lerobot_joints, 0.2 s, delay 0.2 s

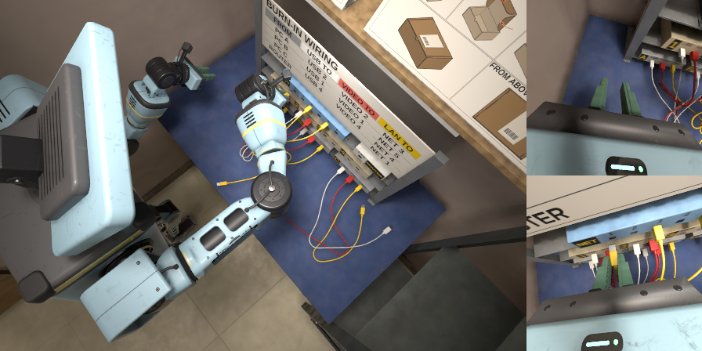R joints 98 8 -95 72 52 -71 74, 637 -7 221, 61 -1 -79, -2 -100 0, 13. L joints 26 2 -3 122 0 -90 3, 513 244 185, 72 0 -70, -1 -100 -1, 24. Torso joints 502. Base. Camera 225 -379 1166, 19 21 -96, 76 -65 0
{"right_j1.pos": 97.5, "right_j2.pos": 7.6, "right_j3.pos": -94.6, "right_j4.pos": 71.7, "right_j5.pos": 51.8, "right_j6.pos": -70.6, "right_j7.pos": 73.9, "right_grip.pos": 12, "left_j1.pos": 25.8, "left_j2.pos": 2.2, "left_j3.pos": -2.9, "left_j4.pos": 121.8, "left_j5.pos": 0.3, "left_j6.pos": -90.4, "left_j7.pos": 3.2, "left_grip.pos": 22, "t1.pos": 502.0, "forward.pos": 0.0, "left.pos": 0.0, "turn_left.pos": 0.0}

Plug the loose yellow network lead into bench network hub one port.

{"right_j1.pos": 97.4, "right_j2.pos": 7.3, "right_j3.pos": -94.5, "right_j4.pos": 69.6, "right_j5.pos": 52.7, "right_j6.pos": -70.0, "right_j7.pos": 71.3, "right_grip.pos": 6, "left_j1.pos": 25.8, "left_j2.pos": 2.2, "left_j3.pos": -2.9, "left_j4.pos": 121.8, "left_j5.pos": 0.3, "left_j6.pos": -90.4, "left_j7.pos": 3.2, "left_grip.pos": 22, "t1.pos": 502.0, "forward.pos": 0.0, "left.pos": -0.1, "turn_left.pos": 0.0}
